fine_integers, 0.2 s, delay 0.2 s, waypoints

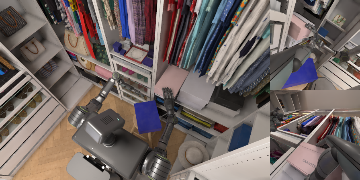R 690 -43 843, 79 59 -18, 7 20 98, 110, tips 18 -11 146, 25 120 150, 5 115 149, -15 117 145, -33 123 122. L 486 197 843, -74 -50 -45, -59 80 10, 35, tips 66 -123 88, 32 -171 115, 6 -182 121, -21 -172 116, -47 -143 105. Camera -23 -242 2107, 42 31 -86, 52 -85 -5
69044,-4312,84294,7980,18548,14662,11033,1818,-1057,14616,2497,11977,14971,526,11535,14949,-1463,11708,14481,-3317,12264,12242,48646,19741,84267,7054,-19312,2996,3543,6644,-12340,8829,3215,-17087,11517,555,-18240,12086,-2098,-17223,11561,-4694,-14314,10540

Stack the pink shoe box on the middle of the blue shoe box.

68680,-4264,84207,7905,18605,14666,9537,1731,1421,14941,2498,10369,15273,527,11325,14971,-1471,11718,14487,-3422,12368,12190,48676,19809,84239,7013,-19257,2978,3550,6644,-12343,8827,3231,-17183,11414,518,-18117,12186,-2104,-17225,11557,-4729,-14585,10157
